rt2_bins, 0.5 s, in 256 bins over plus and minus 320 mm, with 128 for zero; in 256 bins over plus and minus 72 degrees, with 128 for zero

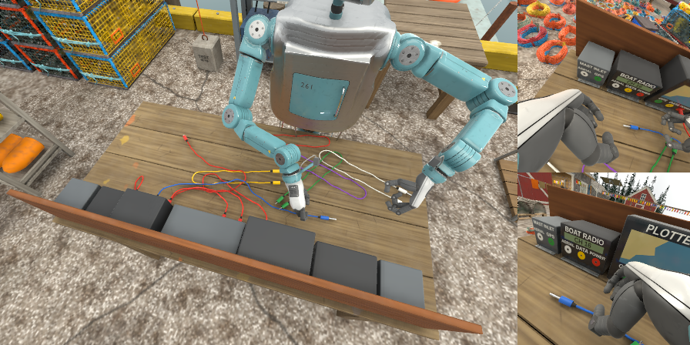R 518 58 882, -4 45 -89, 100 8 0, 14, tips 17 26 107, 17 67 107, 7 43 75. L 453 280 981, -1 -83 -56, -74 -37 56, 14, tips 17 -26 106, 17 -68 108, 7 -43 74. Base. Camera 863 -6 1672, -49 -16 -86, -27 96 -3

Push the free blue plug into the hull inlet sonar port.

0 128 133 124 128 128 128 217 128 128 128 128 128 128 128 128 128 128 128 128 128 128 128 216 128 128 128 128 128 128 128 128 128 128 128 128
